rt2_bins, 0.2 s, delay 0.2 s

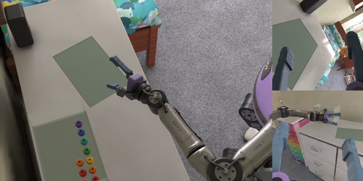R 422 -121 1190, 17 98 -7, 92 -19 -34, 100. L 666 341 997, 95 -28 -16, 5 -38 92, 100. Camera 287 966 2109, 21 -46 -86, -90 -43 1

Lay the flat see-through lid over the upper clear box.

0 128 128 128 128 128 128 0 156 115 122 117 148 145 0
